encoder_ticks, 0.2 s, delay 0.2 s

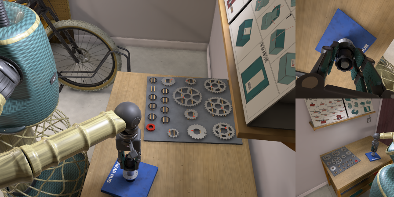R joints 125 66 56 121 101 82 -46, 611 -342 130, 1 0 -100, -99 -12 0, 39. Torso joints 612. Camera 766 -997 1044, -10 73 -67, 99 15 1
3476,2798,2682,3426,3195,2980,1519,39,612

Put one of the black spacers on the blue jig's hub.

3475,2797,2681,3426,3195,2978,1519,54,612
